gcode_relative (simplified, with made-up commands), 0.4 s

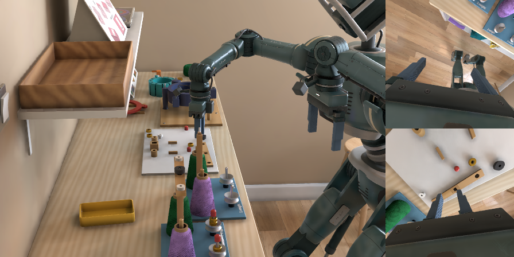R 441 -310 96, 1 0 -100, -52 -86 -1, 34. L 307 286 301, 0 0 -100, 0 -100 0, 110. Base. Camera 962 1451 830, -25 -90 -36, -96 27 0

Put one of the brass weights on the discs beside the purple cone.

T1 G91 G1 X4.7 Y-79.2 Z-25.6 A-0.2 B-0.1 C-6.3 S34.0
